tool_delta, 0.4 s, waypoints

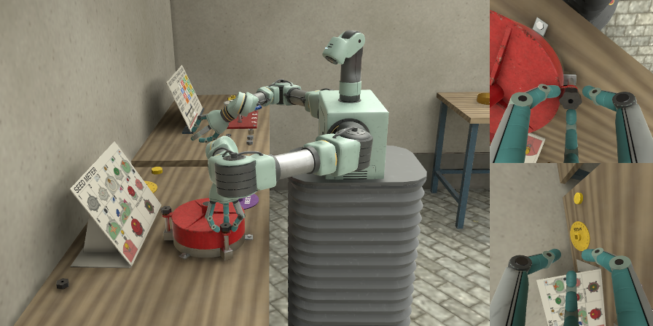R -206 608 1855, -78 58 25, 32 71 -63, 38, tips 0 -27 147, 23 14 146, -23 13 146. L -79 727 1336, 0 100 0, 86 0 -50, 41, tips 0 28 146, 25 -14 146, -25 -14 147. Base. Camera 844, -1 37 93, 100 3 0

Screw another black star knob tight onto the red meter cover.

R500500500500500500499t500500499i500500500m500500500 L500500499501500414491t500496500i497502500m503503500 B500500500
